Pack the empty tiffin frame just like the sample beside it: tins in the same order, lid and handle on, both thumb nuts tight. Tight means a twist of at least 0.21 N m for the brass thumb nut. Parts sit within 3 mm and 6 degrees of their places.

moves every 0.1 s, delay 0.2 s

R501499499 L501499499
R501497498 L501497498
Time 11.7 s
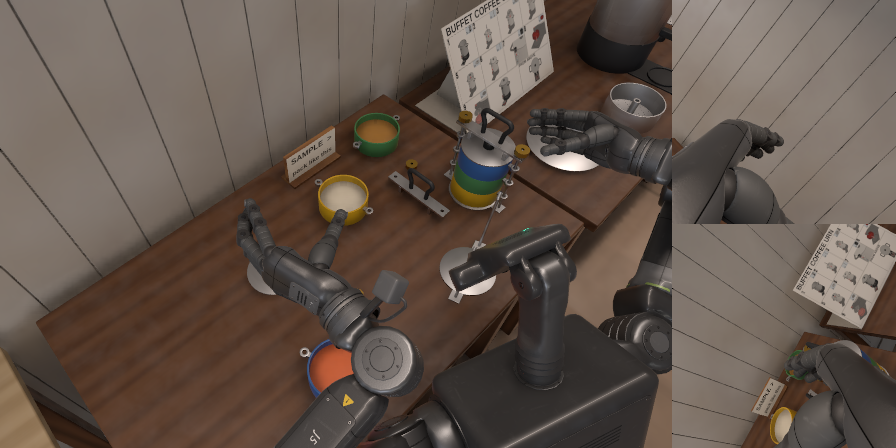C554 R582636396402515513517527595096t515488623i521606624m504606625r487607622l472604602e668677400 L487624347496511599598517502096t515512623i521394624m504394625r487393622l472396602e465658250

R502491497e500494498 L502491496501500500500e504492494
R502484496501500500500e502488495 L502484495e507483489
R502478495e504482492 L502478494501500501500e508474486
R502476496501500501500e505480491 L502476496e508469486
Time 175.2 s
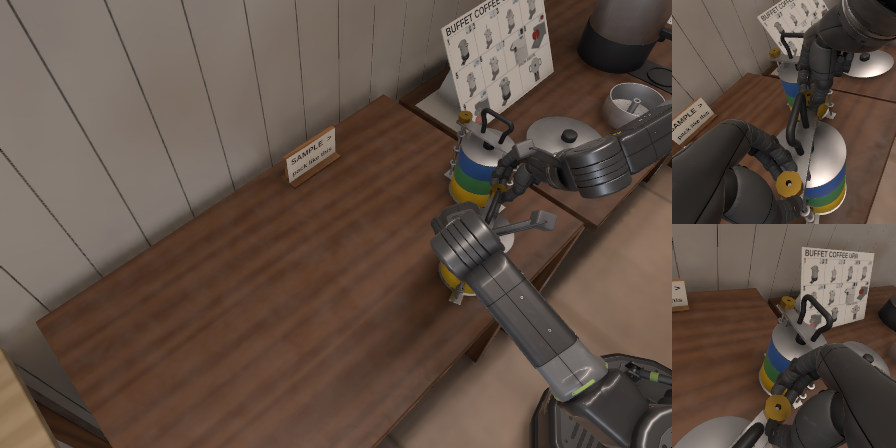C554 R575673397467594503510500600022t515527624i524564626m506564626r490543556l478542551e660626405 L558672366534594505511501401022t515472624i525436626m506435625r490457556l478458551e589643280

R501499501500490500500t500498500i500502500m500502500 L501498499500490500500t500502500i499498500m500498500
R501499502500480500500t500498500i500502500m500502500e510507526 L501498499500481500500t500502500i499498500m500498500e503498477
R502499503500469501500t500494500i500506500m500507500r500500501l501500501 L502499498499469500500t500505500i499493499m500494500r500501501l500501501
R502499504499461501500i500507500m500508500r500499502l501498503 L503499498499461500500t500506500i500490499m500493500r500501502l501502503
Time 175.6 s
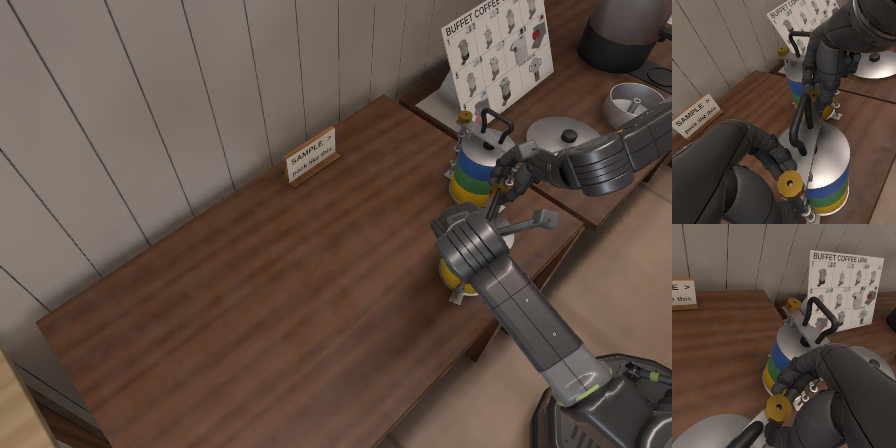C554 R575673397467594499495500600026t514525624i524567625m506566626r490542556l478541551e662627410 L558672365534594509525501403027t515475625i524433627m506433625r490457556l478458551e590643275

R501498504499457500500i499505500r500499506l501499505 L504499498499457500500i500493499r500501505l500502505
R500498503499458500500t501499500 L504499499500458500500t500502500i500498500m501497500r500501504
R500499503499457501500l500500502e523509530 L504499499500457500500r500501506
R499499503499455501500r500500502l500500502 L504499499500456500500r500501505l501500502e499499504
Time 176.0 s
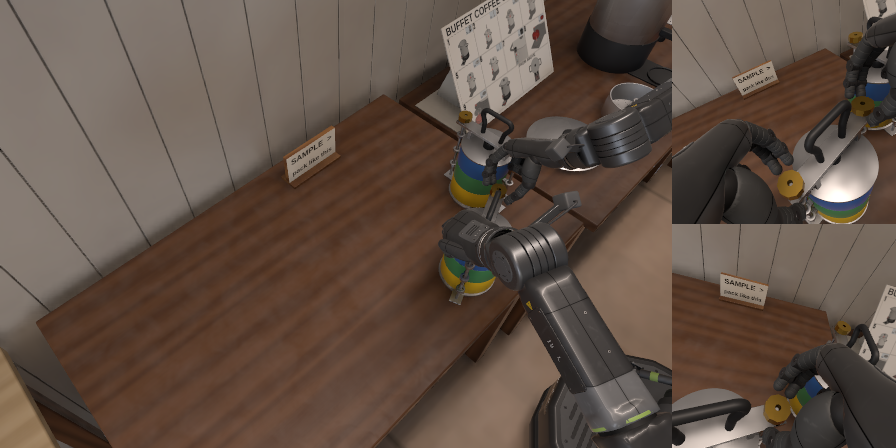C554 R575672398474594480442501581038t514520624i524573626m506574626r490540561l478539555e672630427 L558672365523594525574499433039t515480625i524425625m506427625r490459560l478461555e592640264

R499499502499455501500r500500502 L503498499500455500500r500501505e496500515
R499498502499458501500r500500502 L503499500500457500500r500500502l501500502
R499499502499461500500r500500502l501500502 L504499500500459500500r500500501l500500502
R498498501499461500500r500500502 L504499501499460500500e494494536
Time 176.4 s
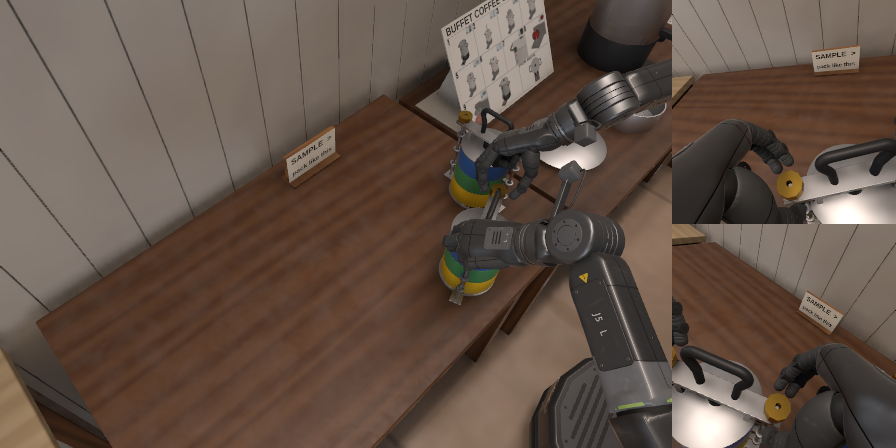C554 R575673398490594468405501531038t515520624i523573626m506574626r490540564l478539557e678635434 L559672365504594534599500488039t515480625i524426626m507426625r490460566l479461557e591639267

R498499499500460500500 L504499501499460500500l500500502e495490542
R499499499500463501500l500500501 L504498501499463500500e497492541
R500499499499469501500e474495463 L504499500499469499500e499496537
R502499499500479501500 L503499500499479499500e500499526
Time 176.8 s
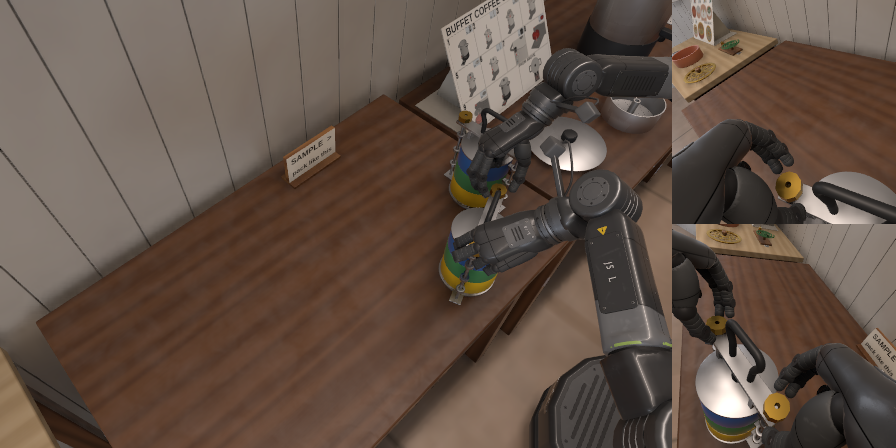C554 R574673398509594467403502477038t515520624i523573626m506574626r490540566l479539559e670640425 L559672365485594532590500543039t515480625i524426626m507426625r490460566l479461560e589636282

R502498499500490501500
L503499500499497500500
hold
R502499500501500500500
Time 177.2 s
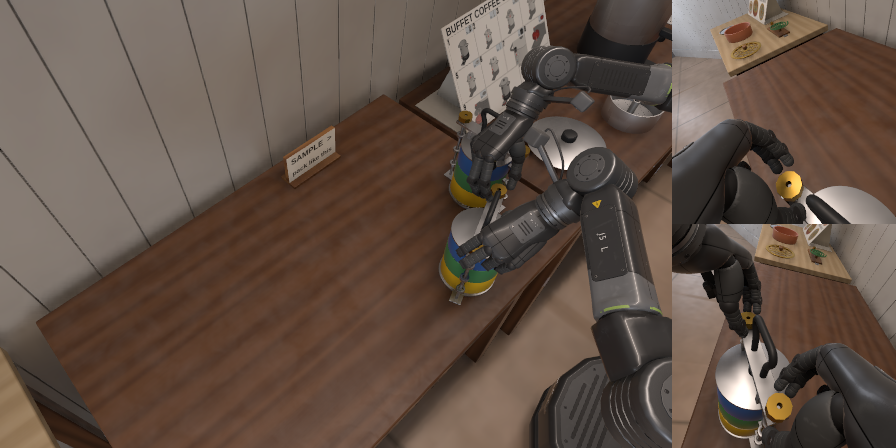C554 R574673398515594468409501459038t515520624i523573626m506574626r490540566l478539559e665638417 L559672365480594528581499559039t515480625i524426626m507426625r490460566l479461560e589636289

hold
R502499500
L501499500
hold
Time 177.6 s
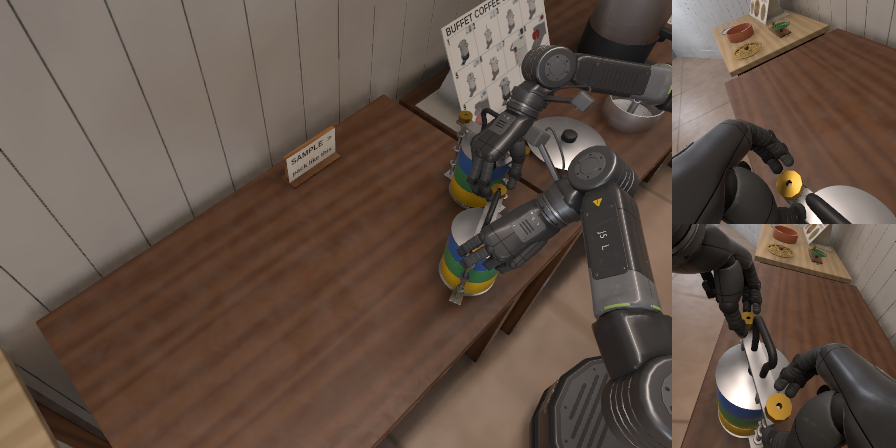C554 R574673398515594469409501459038t515520624i523573626m506574626r490540566l478539559e665638417 L559672365480594528581500559039t515480625i524426626m507426625r490460566l479461560e589636289

Rt500505500i500495500m500494500 Lt500494500i500506500m500504500
Re500496498
Ri500494500m500494500 L501499500i500506500m500504501
Rt500504500i500494500m500494499 Lt500495500i500506500m500505501
Rt500504500i500499500m500494500 Lt500495500i500506500m500505500
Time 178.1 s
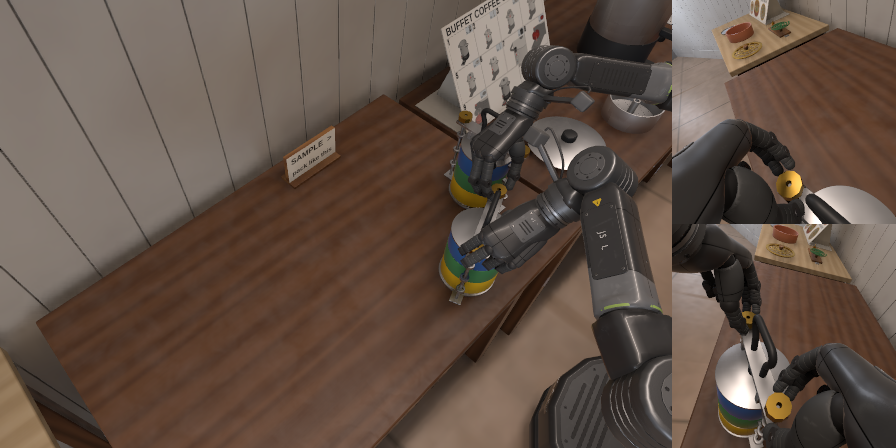C554 R574672398515594469409501459029t515525624i524569626m506568626r490540566l478539559e665637417 L559672365480594528581500559029t515475625i524432626m507430625r490460566l479461560e589636289

Rt500504500m500497500 Lt500500499i500506500m500506500
Rt500504500m500500499 L502499500500501500500t500501499i500502499m500506499
Rt500503499i500495499m500497498 Lm500506499
R503499500500504500500t500507498i499492499m500494498r500500498l501500498 L502499500500504500500t501494499i499505499m500501499l500500499
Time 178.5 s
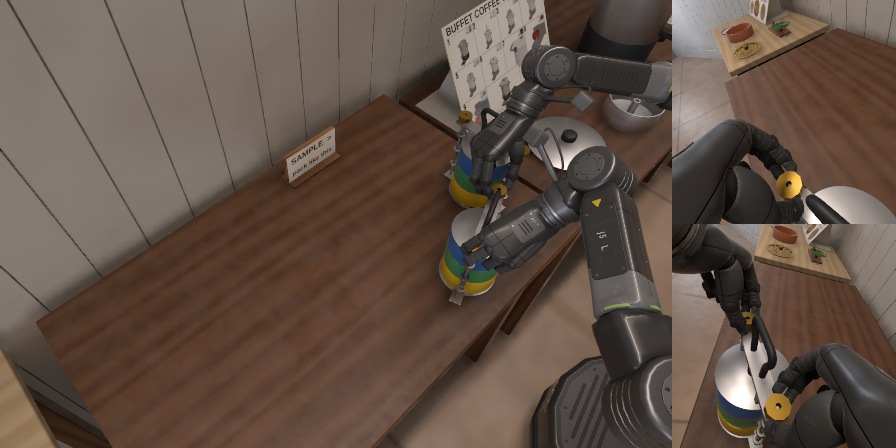C554 R574673398515594469409501459024t515528625i524568626m506566626r490540566l478539559e665637417 L559672365481594528581499559024t515475624i524436626m507436626r490460566l479461560e589636289

R503499500500511500500t501511497i499491498m500492498r500500497 L501498501500510500500t501488498i499508498m499503498r500500498l500500498
R503499501500520500500t501509497i499494498m500494498l501501497 L501498500500519500500t501485497i499509498m499504498r500500497l501500497
R504499501500529501500t502511497i499494498m499494498r500500497 L500498500500528500500t500488498i499507498
R504498500500534501500t502512497i499493498m499493498r500500497l501500498e524486528 L499498499500534501500r500500497l501499497
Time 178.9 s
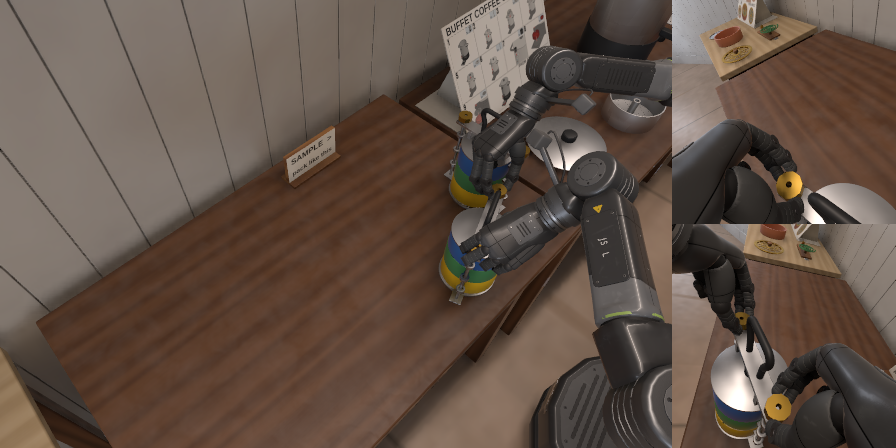C554 R574673398511594467404502473022t515528624i524565626m507564625r490540563l479539557e670637424 L559673365485594530589499546021t515473624i524437626m506437625r490460564l479461558e589636284

R505498500500536501500t502514496l500500498 L499498499501537501500t500488497i498508498r500500497
R504498499500537500500r500500497l500500498 L499498499501537500500t500486496i498509497m500505498l500500498
R503499499500537500500t502512497l500500498 L498498499501537500500t500485496i498510497m500506498r500500497l500500498e506501470
R503499499500537500500t502513497i499492498m500493497r500501497l500501498 L498498499501537500500t500486496l500500498
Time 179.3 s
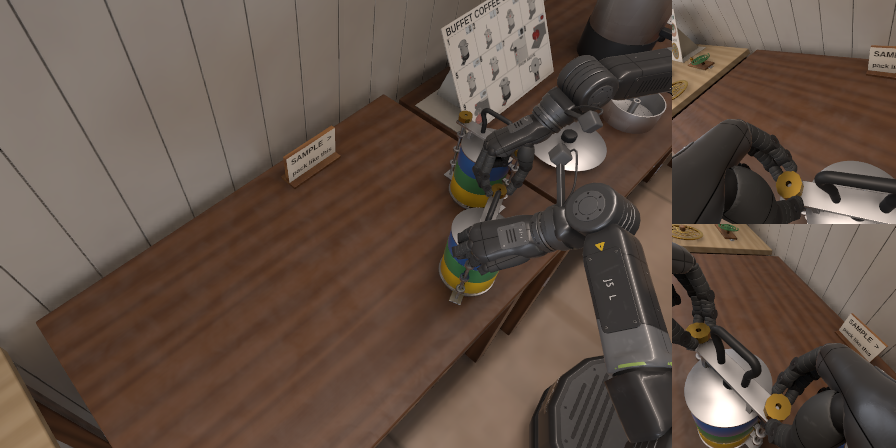C554 R575673398493594467403501523021t515529624i524566625m506564626r490540560l479540555e678630433 L559672365501594534600499498021t515472624i524436626m506436625r490460561l479460555e590638270

R503499498500537501500l500501498 L498497500501537500500r500499497l500499498
R502499498500537501500r500501498l500501498 L498497500501536501500l500499498
R502499498500536500500r500501498e483486475 L498497500501536501500
R502498498500536500500 L498497500501536500500t499486496r499499499l500499498
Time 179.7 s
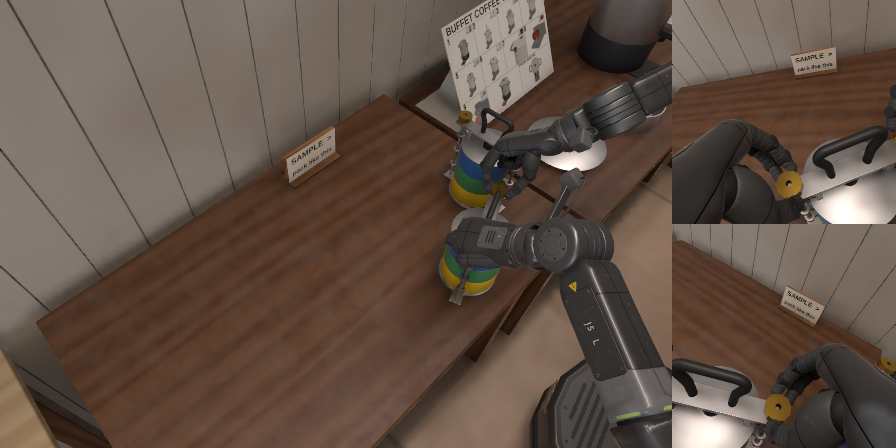C554 R575673398476594476427500569021t515528624i524565625m506563625r490541558l478541552e676622429 L559672365518594529585500448021t516472624i524436626m506437625r491459558l479459553e592639263

R502498497500537500500 L498497501501536500500
R501499497500538500500i499494498m500495498r499501499l500501499e475510465 L499497501501537500500
R501498497500537500500e473523464 L499497501500537500500r500499499
R501499497500533499500 L499497502500533500500
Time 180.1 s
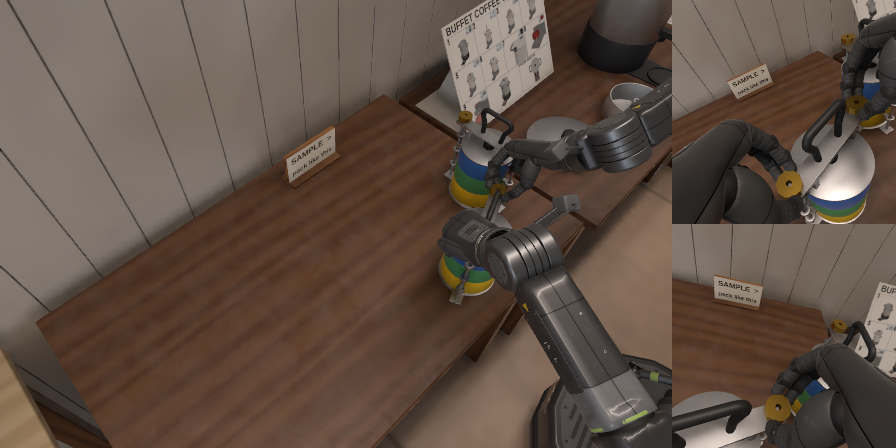C554 R575673397467594491471499596021t515528624i524565625m506563625r490542556l478541551e667620417 L558672365530594517548500412021t515472624i524436626m506437625r490458557l478458551e591642268

R502499498500526499500 L500497501501526500500
R502499499500517500500 L501497500501517500500
Rt504514496m499494498r500501500
R502499500t504513497
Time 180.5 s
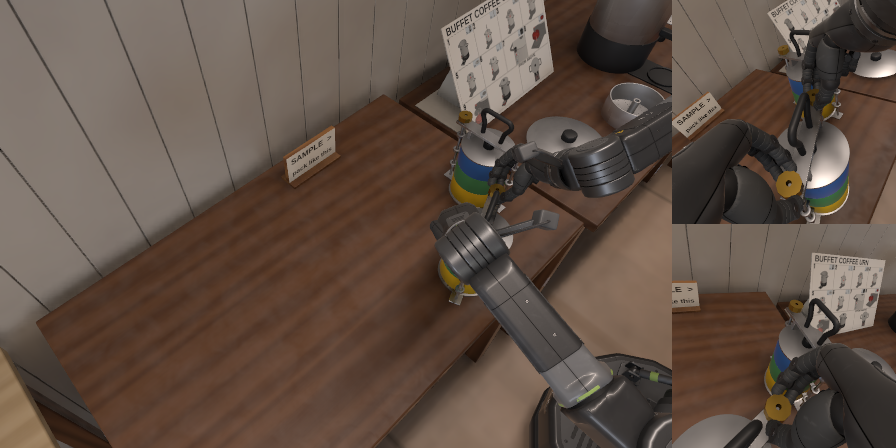C554 R575673397466594504508499600021t514528624i524565625m506564625r489543556l478542551e660626404 L558672365534594505512501401021t515472624i524436626m506436625r490458556l478458551e589643279

Rt504511497i499495499m500495498
R502499500t503513497i499494499
Rt502508498i499496499m500497499 Lt499490497i499508498m500505498r500499500
Rt500503500i500498500m500499500 Lt500497499i500503499m500502499r500499500
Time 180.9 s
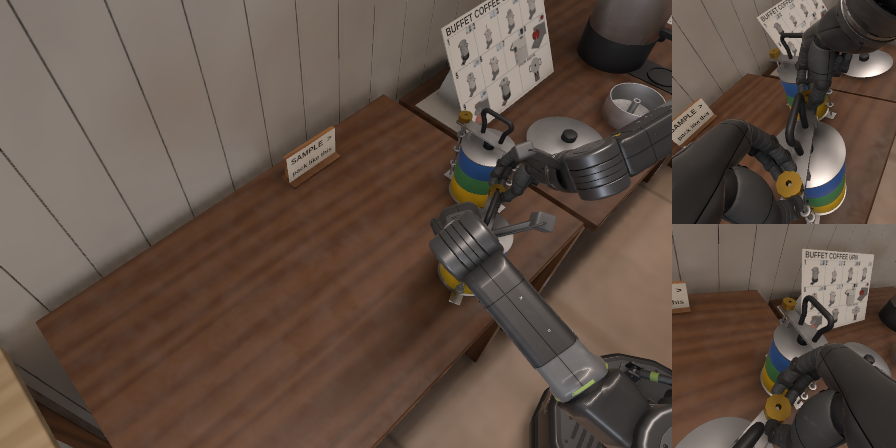C554 R575673397466594504510499600022t515528624i524566626m506564625r490543556l478542551e660626404 L558672365534594505511501401022t515472624i524436626m506436625r490457556l478458551e589643280

Rt500499500i500500499m499500500 Lt500501500i500499500m500499500r500501500
Rt500499500i500501500m500501500 Lt500501500m500499500r500501500
R501499500500498500500t500498500i500502500m500502500 L501497500499498500500t500502500i499498500m500498500
R501499501500490500500t500498500i500503500m500503500e504506513 L501498500499490500500t500503500i499498500m500498500
R502499502500481500500t500495500i500505500m500508500r500499501l500499501 L502498499500480500500t500505500i499494499m500494500r500500501l500501501
R502499504499470500500t500495500i500506500m500509500r500499502e518507539 L503499498500469500500t500506500i500492499m500493500r500502503l501503503
